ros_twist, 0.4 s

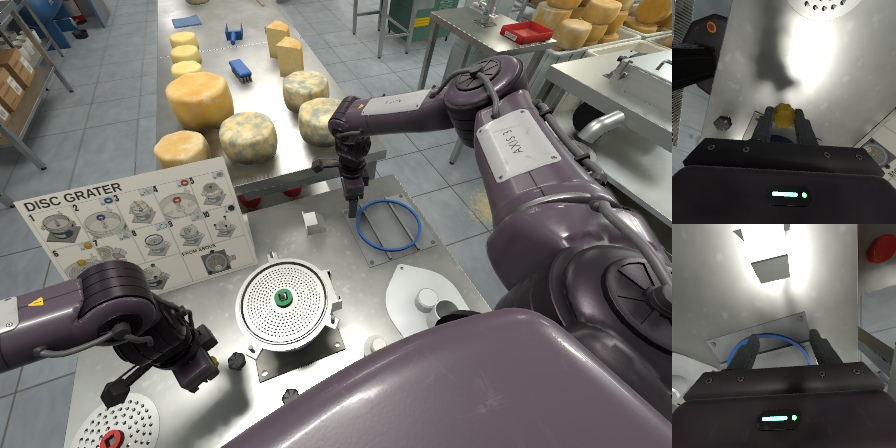R 567 -385 82, 0 0 -100, 91 -42 0, 72. L 358 93 110, 0 -1 -100, 98 17 0, 30. Base. Camera 119 -42 709, 51 -34 -79, -55 -84 0

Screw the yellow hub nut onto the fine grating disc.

right_twist: {linear: {x: 0.000, y: 0.000, z: 0.000}, angular: {x: 0.00, y: 0.00, z: 0.00}}
right_gripper: {position: 0.072}
left_twist: {linear: {x: 0.018, y: -0.149, z: 0.215}, angular: {x: 0.00, y: 0.01, z: 0.58}}
left_gripper: {position: 0.000}
cmd_vel: {linear: {x: 0.000, y: 0.000}, angular: {z: 0.000}}
